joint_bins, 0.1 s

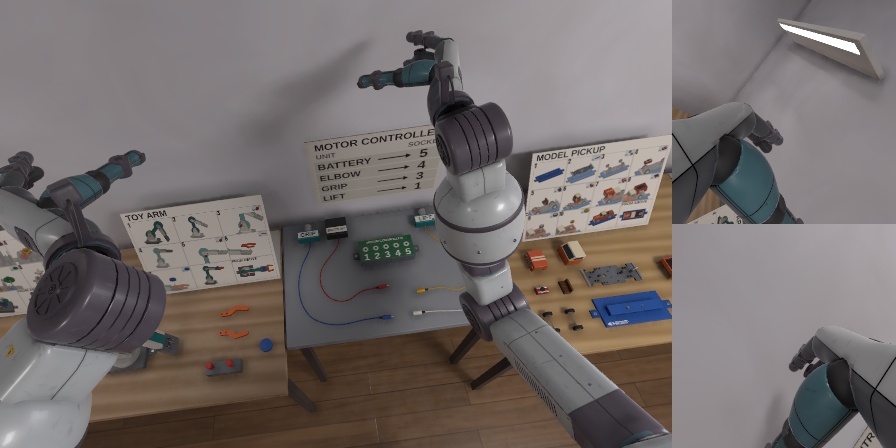R joints 66 -6 -18 114 -9 -86 92, 778 22 692, 73 65 -21, 67 -74 7, 85, tips 21 -14 152, 22 129 153, 8 55 93. L joints 30 97 16 135 40 -88 150, 559 495 748, 96 -3 -26, -5 -100 -6, 119, tips 21 14 152, 30 -130 154, 6 -130 154. Torso joints 542. Base. Camera 186 162 1077, 55 0 -83, -12 -99 -8

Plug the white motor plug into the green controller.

128 128 128 128 128 128 128 182 128 128 128 128 128 128 128 128 128 128 128 128 128 128 128 128 228 128 128 128 126 128 128 128 154 118 128 128 128 128
